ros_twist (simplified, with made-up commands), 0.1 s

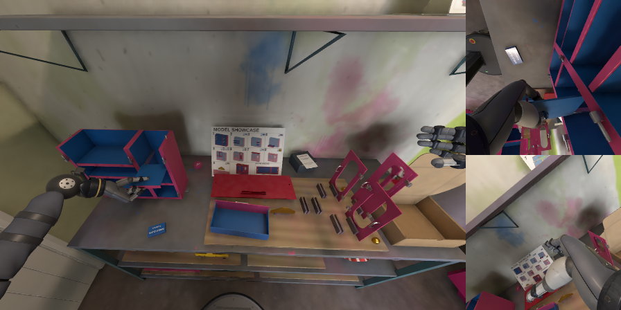R 367 -366 1386, 52 78 -33, 82 -57 -4, 96, tips 15 -12 123, 21 106 124, 4 106 125, -13 107 122, -28 104 102. L 513 359 1072, 67 -74 -9, 17 4 98, 0, tips 10 -39 124, 18 -51 124, 8 -52 123, -10 -43 55, -22 -41 51. Base. Camera 134 3 1569, 73 2 -68, 3 -100 0

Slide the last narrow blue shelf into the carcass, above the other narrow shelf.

right_twist: {linear: {x: 0.000, y: 0.000, z: 0.000}, angular: {x: 0.00, y: 0.00, z: 0.00}}
right_gripper: {position: 0.096}
right_thumb: {thumb_x: 0.000, thumb_y: 0.000, thumb_z: 0.000}
right_index: {index_x: 0.000, index_y: 0.000, index_z: 0.000}
right_middle: {middle_x: 0.000, middle_y: 0.000, middle_z: 0.000}
right_ring: {ring_x: 0.000, ring_y: 0.000, ring_z: 0.000}
right_little: {little_x: 0.000, little_y: 0.000, little_z: 0.000}
left_twist: {linear: {x: -0.005, y: 0.005, z: 0.005}, angular: {x: 0.02, y: 0.07, z: -0.02}}
left_gripper: {position: 0.000}
left_thumb: {thumb_x: -0.015, thumb_y: 0.001, thumb_z: -0.004}
left_index: {index_x: 0.000, index_y: 0.016, index_z: -0.016}
left_middle: {middle_x: 0.010, middle_y: -0.001, middle_z: 0.004}
left_ring: {ring_x: 0.000, ring_y: 0.000, ring_z: 0.000}
left_little: {little_x: 0.000, little_y: 0.000, little_z: 0.000}
cmd_vel: {linear: {x: 0.000, y: 0.000}, angular: {z: 0.00}}
